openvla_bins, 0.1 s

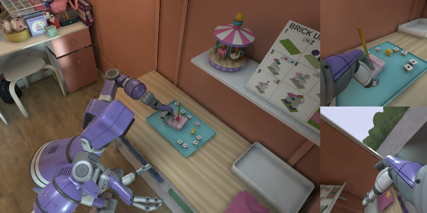R -22 244 716, 94 -18 30, 32 77 -55, 96, tips 15 -12 123, 21 106 124, 4 106 125, -13 107 122. L 56 95 1419, 15 89 43, -88 33 -36, 19, tips 14 -23 124, 15 -71 125, 6 -44 74, -10 -40 66. Base. Camera 1922, 5 -67 -74

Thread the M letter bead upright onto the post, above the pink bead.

128 128 128 128 128 128 255 128 128 128 128 128 128 128 128 128 128 128 128 136 140 118 129 123 124 52 128 128 128 128 128 128 128 128 128 128 128 128 128 128 128
